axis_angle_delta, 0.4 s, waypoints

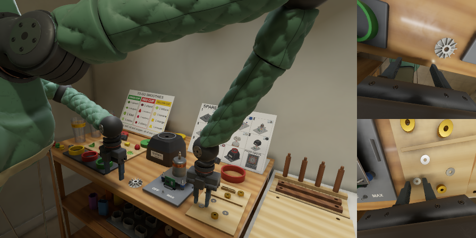R 324 -579 29, 0 0 -100, -19 -98 0, 31. L 356 -203 48, 0 -1 -100, -29 -96 1, 74. Base. Camera -314 -654 524, 93 25 -28, 27 -96 3

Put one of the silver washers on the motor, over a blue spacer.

right position: -0.1 -0.1 -0.9; rotation: -0.72 -0.66 0.21 0.1
left position: 0.0 0.0 0.0
base: 0.0 0.0 0.0
